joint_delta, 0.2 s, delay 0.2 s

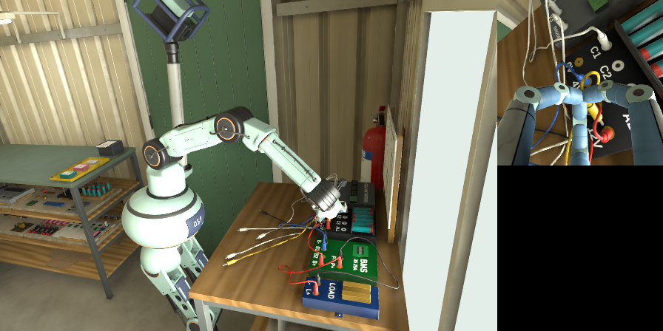R joints 14 58 65 51 77 22, 602 33 78, -2 76 -65, 48 -56 -68, 0, tips 0 -4 134, 9 6 133, -7 3 135. Torso joints 299. Base. Camera 714 -1020 711, -33 86 -39, 94 32 -9

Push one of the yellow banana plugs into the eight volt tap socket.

R450432552350378601500t500511492i488492490m515492488 B500500500
